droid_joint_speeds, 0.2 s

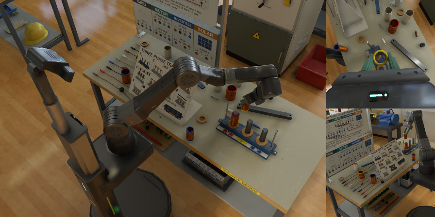R joints 41 57 35 30 100 68, 582 -384 236, 16 51 -85, 95 -30 0, 40. Torso joints 528. Base. Camera -407 -827 1437, 44 46 -77, 68 -73 -5

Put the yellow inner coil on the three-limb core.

[0.28, 0.22, -0.31, 0.01, 0.18, -0.13, 0.74, 0.000, 0.000, 0.000, 0.00]
